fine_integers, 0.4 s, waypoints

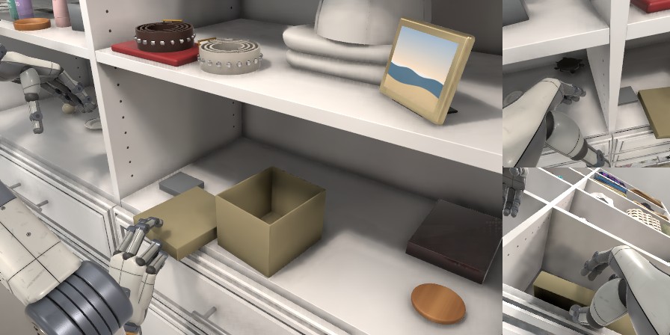R 306 -267 20, 96 25 9, -9 -2 100, 47, tips 15 16 124, 24 77 125, 6 78 125, -10 41 66, -21 39 59. L 319 -28 181, 9 -46 -88, -99 -15 -3, 96, tips 15 12 123, 21 -106 124, 4 -106 125, -13 -107 122, -28 -104 102. Camera -56 -760 481, 69 54 -48, 62 -79 0
30597,-26703,1976,10085,13188,14408,4705,1510,1566,12443,2357,7737,12535,614,7805,12530,-1019,4054,6561,-2111,3931,5916,31927,-2789,18093,21081,-18242,5528,9600,1501,1196,12309,2112,-10563,12425,398,-10616,12531,-1257,-10692,12153,-2816,-10436,10223

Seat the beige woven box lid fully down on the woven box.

32176,-26277,2917,10089,13110,14487,4722,1438,1554,12441,2369,7775,12536,616,7747,12531,-1026,4068,6552,-2126,3936,5979,31906,-2784,18079,21078,-18244,5526,9600,1501,1196,12309,2112,-10563,12425,398,-10616,12531,-1257,-10692,12153,-2816,-10436,10223
